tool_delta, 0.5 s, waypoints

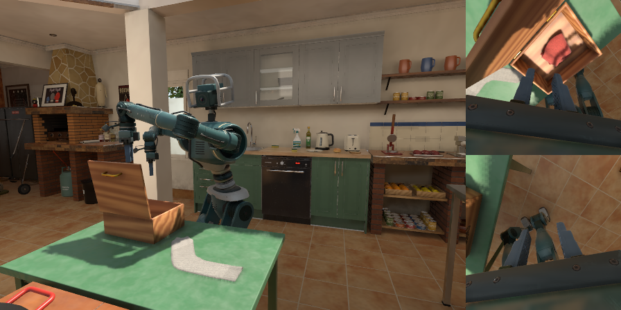R -477 295 1540, 0 100 0, -30 0 95, 43. L -440 156 1132, 0 100 1, -13 -1 99, 29. Base. Camera 498, 0 13 99, 100 1 0

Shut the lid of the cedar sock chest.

R500500500 L537441469500500540500 B500500500
